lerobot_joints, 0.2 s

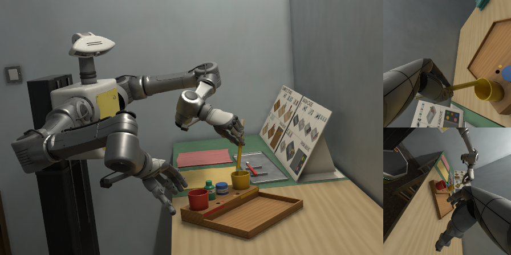R joints 16 85 0 73 133 -90 -109, 531 -619 966, 45 17 -87, -9 98 15, 104, tips 9 -10 133, 25 112 135, 6 113 135, -11 113 131. L joints 94 27 -91 112 31 -85 71, 642 -98 987, 49 31 -82, -77 60 -23, 0, tips 17 -40 134, 17 -62 136, 7 -49 68, -11 -47 60. Torso joints 648. Base. Camera 900 -1833 1416, -23 95 -20, 97 22 -10
{"right_j1.pos": 16.3, "right_j2.pos": 84.9, "right_j3.pos": -0.3, "right_j4.pos": 73.0, "right_j5.pos": 132.6, "right_j6.pos": -89.9, "right_j7.pos": -108.9, "right_grip.pos": 100, "right_thumb_x.pos": 8.8, "right_thumb_y.pos": -10.0, "right_thumb_z.pos": 133.1, "right_index_x.pos": 24.9, "right_index_y.pos": 112.4, "right_index_z.pos": 134.9, "right_middle_x.pos": 6.5, "right_middle_y.pos": 112.8, "right_middle_z.pos": 135.3, "right_ring_x.pos": -11.4, "right_ring_y.pos": 113.2, "right_ring_z.pos": 131.3, "left_j1.pos": 94.2, "left_j2.pos": 26.6, "left_j3.pos": -91.4, "left_j4.pos": 111.9, "left_j5.pos": 30.6, "left_j6.pos": -84.9, "left_j7.pos": 71.2, "left_grip.pos": 0, "left_thumb_x.pos": 16.8, "left_thumb_y.pos": -39.9, "left_thumb_z.pos": 133.9, "left_index_x.pos": 17.3, "left_index_y.pos": -62.4, "left_index_z.pos": 135.7, "left_middle_x.pos": 7.1, "left_middle_y.pos": -48.6, "left_middle_z.pos": 67.8, "left_ring_x.pos": -10.9, "left_ring_y.pos": -46.8, "left_ring_z.pos": 60.3, "t1.pos": 648.0, "forward.pos": 0.0, "left.pos": 0.0, "turn_left.pos": 0.0}

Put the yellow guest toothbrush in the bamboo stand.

{"right_j1.pos": 16.3, "right_j2.pos": 84.9, "right_j3.pos": -0.2, "right_j4.pos": 73.0, "right_j5.pos": 132.6, "right_j6.pos": -89.9, "right_j7.pos": -108.8, "right_grip.pos": 100, "right_thumb_x.pos": 8.8, "right_thumb_y.pos": -9.9, "right_thumb_z.pos": 133.1, "right_index_x.pos": 24.9, "right_index_y.pos": 112.2, "right_index_z.pos": 134.9, "right_middle_x.pos": 6.5, "right_middle_y.pos": 112.7, "right_middle_z.pos": 135.4, "right_ring_x.pos": -11.4, "right_ring_y.pos": 113.1, "right_ring_z.pos": 131.4, "left_j1.pos": 96.9, "left_j2.pos": 21.1, "left_j3.pos": -94.2, "left_j4.pos": 108.2, "left_j5.pos": 30.1, "left_j6.pos": -84.8, "left_j7.pos": 66.1, "left_grip.pos": 0, "left_thumb_x.pos": 18.7, "left_thumb_y.pos": -56.5, "left_thumb_z.pos": 127.9, "left_index_x.pos": 19.8, "left_index_y.pos": -46.3, "left_index_z.pos": 128.9, "left_middle_x.pos": 7.0, "left_middle_y.pos": -48.0, "left_middle_z.pos": 68.1, "left_ring_x.pos": -10.9, "left_ring_y.pos": -46.5, "left_ring_z.pos": 60.3, "t1.pos": 647.8, "forward.pos": -0.2, "left.pos": 0.0, "turn_left.pos": 0.0}
